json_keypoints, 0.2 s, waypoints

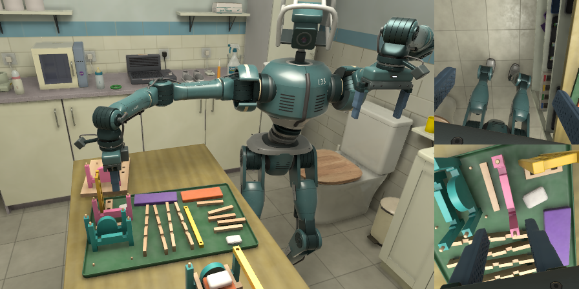R 397 -658 157, 0 0 -100, -99 -15 0, 42. L 477 62 406, 0 0 -100, 0 -100 0, 110. Base. Camera 1202 -458 691, -88 11 -45, 11 99 4
{"right": {"points": [397.6, -658.2, 277.3, 427.8, -653.4, 157.2, 366.7, -662.9, 157.4]}, "left": {"points": [477.1, 62.0, 525.5, 477.0, -3.1, 405.5, 476.9, 126.9, 405.5]}, "base": [0.0, 0.0, 0.000]}

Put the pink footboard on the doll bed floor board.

{"right": {"points": [395.9, -657.7, 266.5, 426.1, -653.0, 146.4, 365.0, -662.4, 146.6]}, "left": {"points": [477.0, 62.0, 525.9, 477.0, -3.0, 405.9, 476.9, 127.0, 405.9]}, "base": [0.1, 0.1, 0.000]}
